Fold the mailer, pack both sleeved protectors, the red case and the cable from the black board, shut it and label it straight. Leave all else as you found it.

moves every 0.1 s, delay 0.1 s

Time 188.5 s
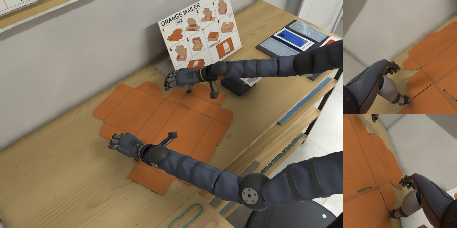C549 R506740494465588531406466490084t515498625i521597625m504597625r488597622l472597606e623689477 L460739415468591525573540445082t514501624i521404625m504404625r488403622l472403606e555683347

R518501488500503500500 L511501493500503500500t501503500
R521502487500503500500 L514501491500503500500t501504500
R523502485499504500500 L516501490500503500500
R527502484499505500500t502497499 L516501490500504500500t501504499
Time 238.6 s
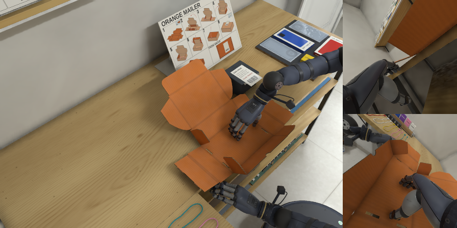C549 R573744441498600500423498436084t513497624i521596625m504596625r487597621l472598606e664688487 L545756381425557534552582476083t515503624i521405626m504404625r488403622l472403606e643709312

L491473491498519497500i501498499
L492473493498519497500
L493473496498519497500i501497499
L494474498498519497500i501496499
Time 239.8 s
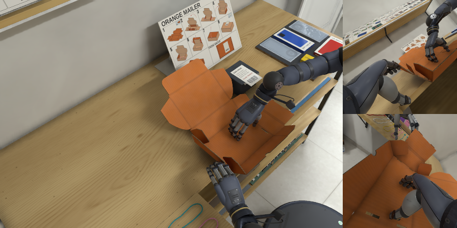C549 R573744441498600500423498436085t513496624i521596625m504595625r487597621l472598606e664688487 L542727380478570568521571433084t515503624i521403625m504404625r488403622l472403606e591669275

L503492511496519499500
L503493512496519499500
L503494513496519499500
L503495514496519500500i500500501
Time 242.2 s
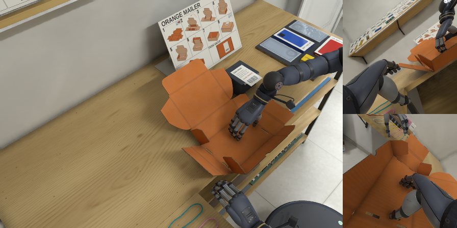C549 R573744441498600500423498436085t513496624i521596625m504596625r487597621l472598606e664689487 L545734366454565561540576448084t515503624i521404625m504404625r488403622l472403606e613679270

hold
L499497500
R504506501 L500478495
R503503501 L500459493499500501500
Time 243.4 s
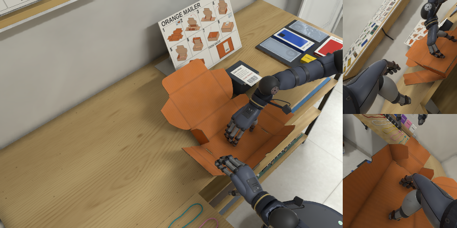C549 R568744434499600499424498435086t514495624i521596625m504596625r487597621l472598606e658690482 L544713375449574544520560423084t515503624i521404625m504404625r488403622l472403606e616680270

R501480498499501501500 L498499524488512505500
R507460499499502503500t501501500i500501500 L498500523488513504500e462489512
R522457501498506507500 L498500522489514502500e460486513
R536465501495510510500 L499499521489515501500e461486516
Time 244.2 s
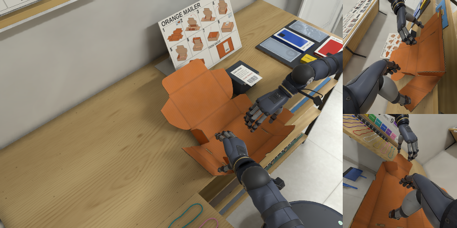C549 R585721433478597492416477450084t515497624i521597625m504596625r487597621l472598606e683689490 L542713395459584535479529407084t515503624i521404625m504404625r488403622l472403606e586673283

R538487496494512513500 L497500520489514495500
R533496492495513513500 L498499521489514495500
R526506489495513513500 L499501522488513495500
R521514486494512513500 L500504522488512494500
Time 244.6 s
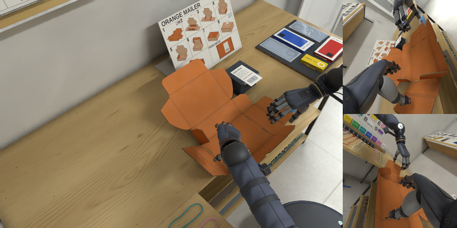C549 R600715431458590490415457469084t515497624i521597625m504596625r487597621l472598606e711689483 L541713403471592528460515409084t515503624i521404625m504404625r488403622l472403606e575674297

R518519485494512512500 L504511527488512493500
R516520485496512511500 L508520532488510492500
R511514491498508507500 L510532529490506491500
L510542522492502491500
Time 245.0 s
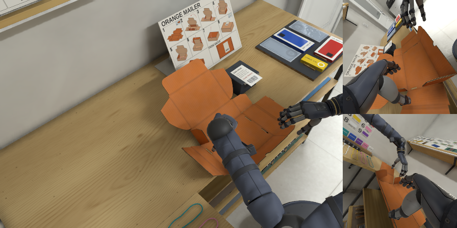C549 R608721425440580492421440489084t515497624i521597625m504596625r487597621l472598606e732693453 L544718415485598514446504416084t515503624i521404625m504404625r488403622l472403606e567674318

R500501500 L506549514493501491500
L502550506494500491500
L500536501496500495500
L500520499
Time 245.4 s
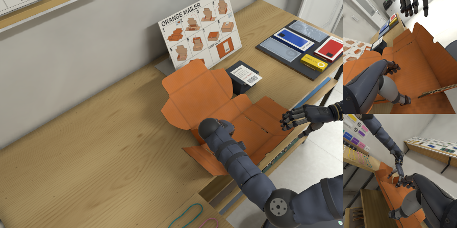C549 R609722425438578493422438491084t515497624i521597625m504596625r487597621l472598606e735693448 L547739421500600503444503417084t515503624i521404625m504404625r488403622l472403606e570679335

L499513499
L500514499
hold
L499510497
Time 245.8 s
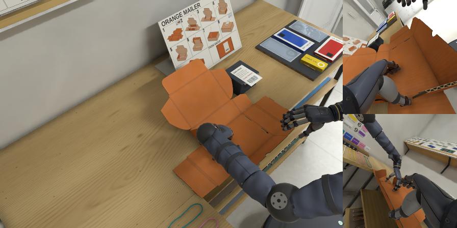C549 R609722424438578493422438491084t515497624i521597625m504596625r487597621l472598606e735692448 L547744422501600502444502417086t515505624i521404625m504404625r488403622l472403606e571680338

Lt500496501
hold
Lt499495501
Lm500499501
Lt499495501
R497500501 Lt499494501
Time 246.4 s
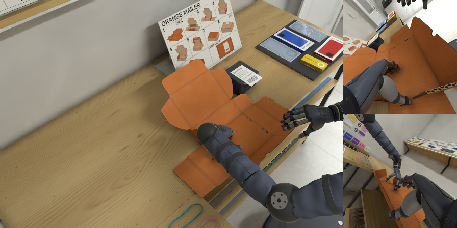C549 R609722425438578493422438491084t515497624i521597625m504596625r487597621l472598606e735693448 L547744422500600502444502417086t515505624i521404625m504404625r488403622l472403606e571680338

Lm499499501
Lt499494501
hold
Lt499494501m499499501
L502505500t499493501
L505496504
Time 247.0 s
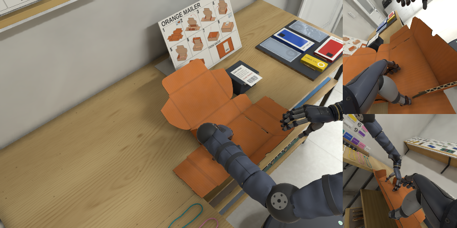C549 R609722425438578493422438491084t515497624i521597625m504596625r487597621l472598606e734693449 L547744421500600502444502417085t515504624i521404625m504403625r488403622l472403606e571680338

L511488511m500499501
L517484518501501499500t500499500e497496506
L516488517t500503499m501501499
L508494509500501500500t500504499
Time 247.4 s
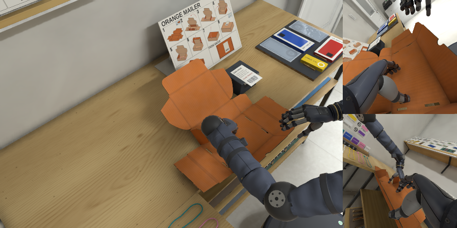C549 R608722425438578493422438491084t515497624i521597625m504596625r487597621l472598606e734693449 L552739427502600502443503418080t514498625i521404625m504403626r488403622l472403606e570680339

hold
Lt501502500
hold
hold
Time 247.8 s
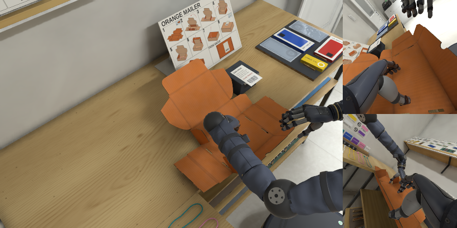C549 R608722425438578493422438491084t515497624i521597625m504596625r487597621l472598606e734693449 L553738428502600502442502418084t515502624i521404625m504404625r488403622l472403606e570679340

hold
L501499499
L501499498
hold
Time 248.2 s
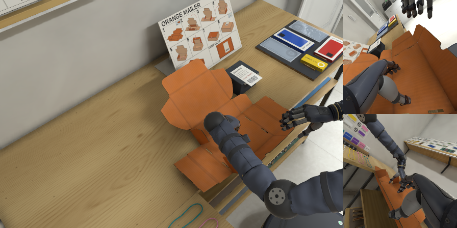C549 R609722425438578493422438491084t515497624i521597625m504596625r487597621l472598606e734693449 L553738428501600502442503418084t515502624i521404625m504404625r488403622l472403606e570679340

hold
hold
R511501513500504501500 L500508501
R520504524500507501500 L501516501
R512512522500506501500 L502518501
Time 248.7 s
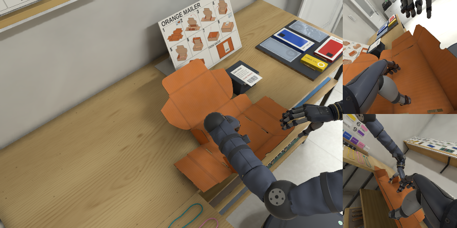C549 R610722427438578494422438493084t515497624i521597625m504596625r487597621l472598606e737691447 L553739428502600502443503418084t515502624i521404625m504404625r488403622l472403606e570680340

R498521516 L501516501
R490525512500501500500 L499511500
R487523511
R484509514
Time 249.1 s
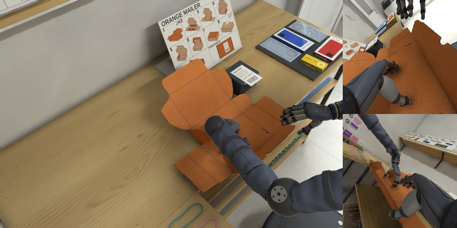C549 R612730435437577498423437497084t515497624i521597625m504596625r487597621l472598606e737691445 L554744429501600502442502418086t516505624i521404625m504404625r488403622l472403606e572681342

R482493517500500499500 Lt498497501m499500501
R481484516500500498500 Lt498497501
R479482512500500498500 Lt498497501
R476483507500500498500 Lt498496500
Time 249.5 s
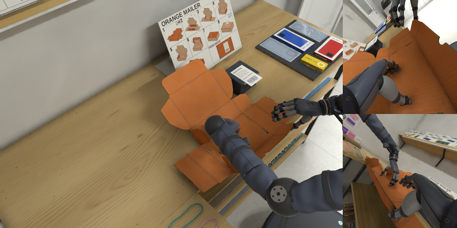C549 R605729441438578498422438497084t515497624i521597625m504596625r487597621l472598606e731694453 L554744429500600502442501418086t516504624i521404625m505403625r488403622l472403606e572681342

R473485502500500497500 Lt497496500
R471488495t499503501
R472492490500501498500 Lt497495501m499501501
R474497485500502496500t501504501
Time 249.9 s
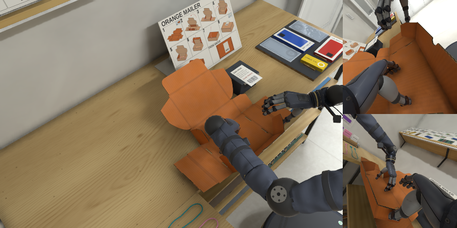C549 R594723442440580498420440497087t514495624i521597625m504596625r487597621l472598606e720698460 L554744429501600502442502418086t516504624i521404625m504403625r488403622l472403606e572681342

R476501481500503496500t502504501
R479506478500504496500t502504501
R484511476500504495500t502504501 Lt496494500
R491515477500504495500t502503500
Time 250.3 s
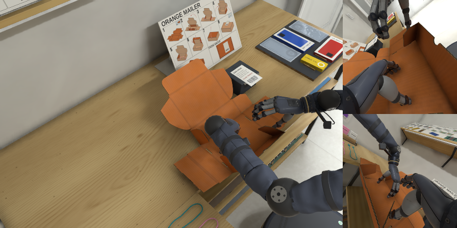C549 R585723434445584501416445500084t514497625i521597625m504596625r487597621l472598606e709706451 L554744429501600502443502418086t516504624i521404625m504403625r488403622l472403606e572681342

R496517479499503496500t503502500
R498512487499502498500t503500500 Lm499502501
R498505496500501499500 Lt496494501
Rt502498500
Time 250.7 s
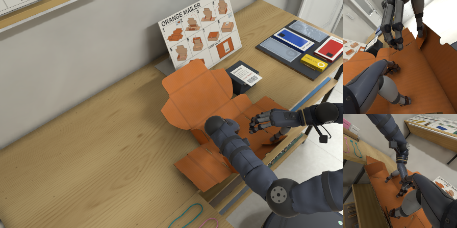C549 R583729425450586503414450504081t515501625i521597625m504596625r487597621l472598606e706708438 L554744428501600502443502418085t516503624i521404625m504402625r488403622l472403606e572681342

Lm499503500
Rt501497499
Lt496493501
Rt501496499
R499501501 Lm499503501
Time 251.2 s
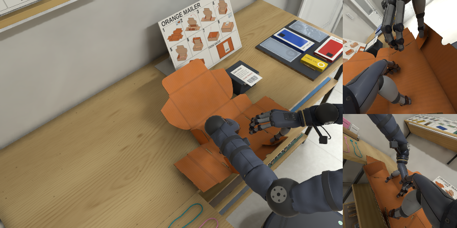C549 R583729425450587503414450504082t516499624i521597625m504596625r487597621l472598606e706708437 L554744428501600502443502418085t515504624i521404625m504403625r488403622l472403606e572681342

Rt500496500
Lt496492501
R498502501 Lm499504501
hold
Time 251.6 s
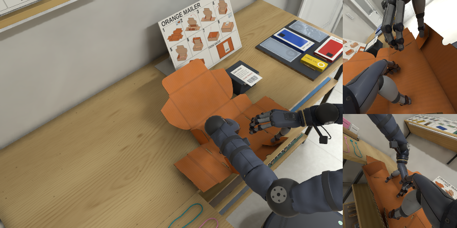C549 R583729425450587503414450504085t516497624i521597625m504596625r487597621l472598606e706708438 L554744428501600502443502418085t515504624i521404625m504403625r488403622l472403606e572681342

hold
R504488518500497503500
R512478535500494507500 Lt495492500
R525482540500494507500t499500500 Lm500504500
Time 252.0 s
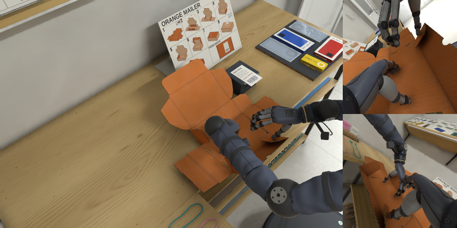C549 R585725430447585502415447502086t516496624i521597625m504596625r487597621l472598606e708708442 L554744428501600502443502418084t515502625i521404625m503403626r488403622l472403606e572681342

R534491535499496505500t499501500
R532496529498502501500t499502500
R524499526497508496500 Lt495491501
R515501524496513492500t500501500
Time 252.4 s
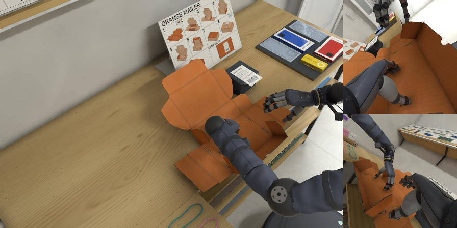C549 R598721444443582499418443502085t515497624i521597625m504596625r487597621l472598606e722697459 L554744429501600502443502418085t515504624i521404625m503404625r488403622l472403606e572681342

R508501523496515490500
R504501523496515489500e495507489 Lt496491501
R504501523496515489500e491508493 Lm501503500
R504501523496515489500e490509492
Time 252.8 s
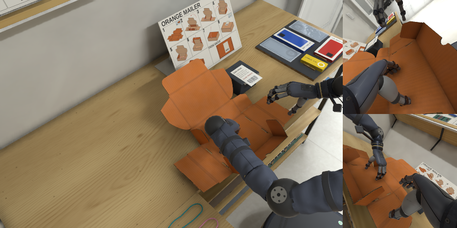C549 R603721455456590505413456523084t515497624i521597625m504596625r487597621l472598606e725697454 L554744428501600502443502418084t515503624i521404625m503404625r488403622l472403606e572681342

R504501522495515490500 Lm501503501
R504501522495515490500
R505501523496515489500
R505501524496514489500
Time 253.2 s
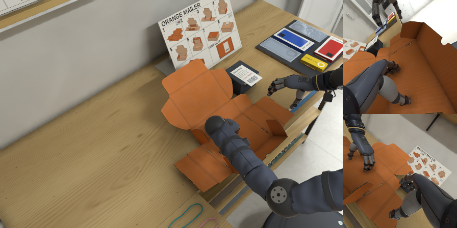C549 R607722464472596506416472546084t515497624i521597625m504596625r487597621l472598606e720701451 L554744428501600502443502418084t515503624i521404625m504404625r488403622l472403606e572681342

R504501524496514490500
R504502524496515490500
R505505524496515489500 Lt495491501
R506512525495515489500 L499504499
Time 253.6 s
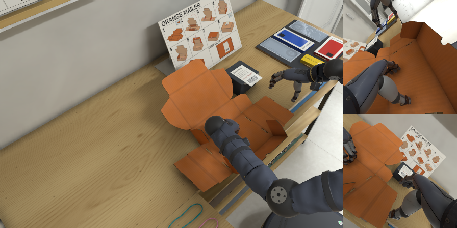C549 R610722474488599504425488565084t515497624i521597625m504596625r487597621l472598606e711705450 L554744428501600502443502418084t515503624i521404625m504404625r488403622l472403606e572681342

R507520525496513490500 L499498499
R508534520498508494500 L499493500
R509543513499504498500 L500489500t500498500m500499499
R508538505 L501491499t503506499m500497499
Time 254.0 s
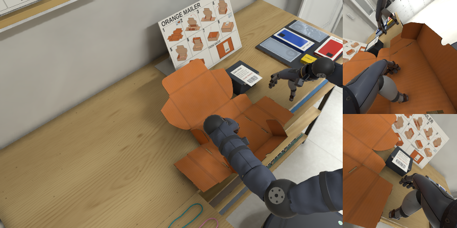C549 R613734484500600500435500576084t515497624i521597625m504596625r487597621l472598606e705707450 L553742428501600502443502418074t510495625i521404625m504407626r488403622l472403606e571681341

R503525500 Lt504508499
R499513499 L500499500
hold
R500501500
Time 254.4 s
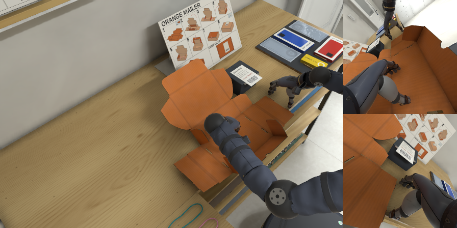C549 R615743484500600500436500577084t515497624i521597625m504596625r487597621l472598606e709707447 L554740428501600502442503418083t514502624i521404625m504404625r488403622l472403606e571680340

hold
L500500499
R498502500 L497500497
R495504499e497501503 L494500495
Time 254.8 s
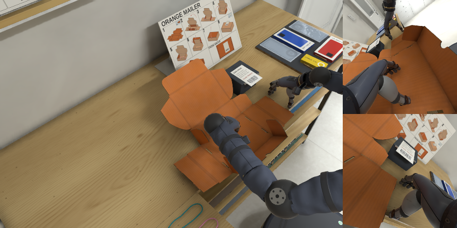C549 R615744484500600500436500577084t515497624i521597625m504596625r487597621l472598606e709707447 L553740428501600502442503418083t514502624i521404625m504404625r488403622l472403606e571680340

R491503494 L492500494
R488501489 L493500494
R487501487 L493500493
R486501487m500500501 L493500493
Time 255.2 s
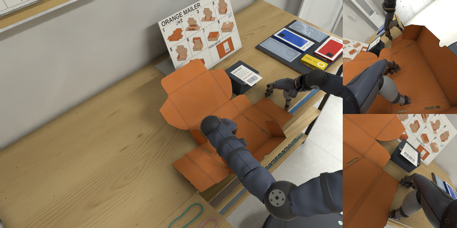C549 R611744481499600500436500577084t514497624i521597625m504596625r487597621l472598606e706708446 L550740425502600502442503418083t514502624i521404625m504404625r488403622l472403606e570680339

R486501487 L492501493
R487500488t502500500 L492501494
R494493494t501500500 L493500494
R501486501 L494500494
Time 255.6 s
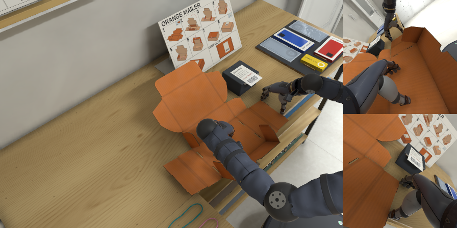C549 R605744476500600500436500577084t515497624i521597625m504597626r487597621l472598606e700709443 L547740422502600502442503418083t514502624i521404625m504404625r488403622l472403606e570679338

R503489503 L497500496
R502496501
L500500500
hold
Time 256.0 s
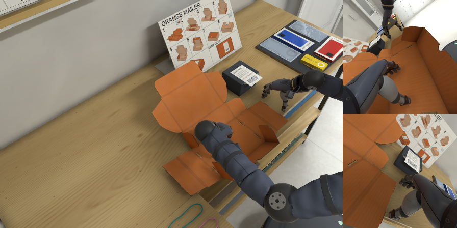C549 R606740477500600500436500577084t515497624i521597625m504596626r487597621l472598606e700709444 L546740421502600502442503418083t514502624i521404625m504404625r488403622l472403606e569679337

hold
hold
R501499500
R502499500
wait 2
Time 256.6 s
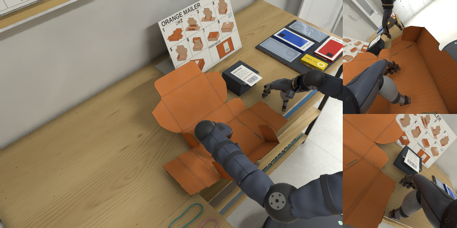C549 R607740477500600500436500577084t515497624i521597625m504596626r487597621l472598606e700709444 L546740421502600502442503418083t514502624i521404625m504404625r488403622l472403606e569679337

R494480493500499499500e491500505 L498504505500502500500
R489462488500498499500e481501513 L497509508500504500500
R484462493500493499500e476500519 L497513506
R481471499499487498500e476499523 L498516502
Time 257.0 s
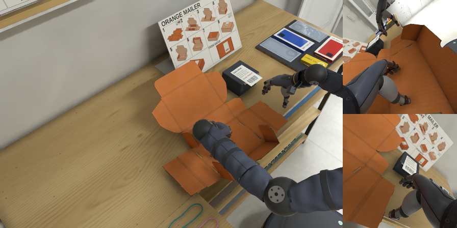C549 R603730474500600500434500575084t515497624i521597625m504596626r487597621l472598606e696709446 L545743423502600502440503420083t514502624i521404625m504404625r488403622l472403606e570679341

R481480503499483498500 L500510500
R482489506499482498500 L500510497
R482494508499482498500
R482495508499483499500 Lt499497501m500500501
